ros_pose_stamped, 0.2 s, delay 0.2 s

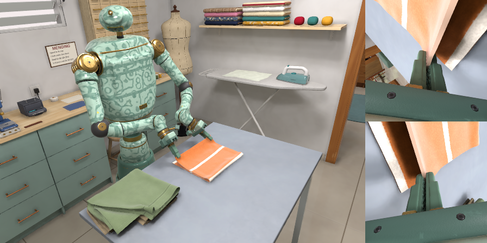R 441 -65 869, 67 -6 -74, 74 -7 67, 3. L 470 196 858, 64 36 -68, -74 7 -67, 3. Base. Camera 1183 -884 1598, -58 69 -43, 78 63 -5
right_pose: {position: {x: 0.4409, y: -0.0645, z: 0.8687}, orientation: {x: 0.691, y: 0.628, z: 0.242, w: 0.264}}
right_gripper: {position: 0.0027}
left_pose: {position: {x: 0.4703, y: 0.1962, z: 0.8580}, orientation: {x: -0.671, y: 0.623, z: -0.121, w: 0.384}}
left_gripper: {position: 0.0031}
base: {forward: 0.0000, left: 0.0000, turn_left: 0.000}

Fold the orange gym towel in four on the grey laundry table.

right_pose: {position: {x: 0.4311, y: -0.0642, z: 0.8599}, orientation: {x: 0.691, y: 0.628, z: 0.241, w: 0.264}}
right_gripper: {position: 0.0025}
left_pose: {position: {x: 0.4609, y: 0.1979, z: 0.8489}, orientation: {x: -0.671, y: 0.623, z: -0.121, w: 0.384}}
left_gripper: {position: 0.0004}
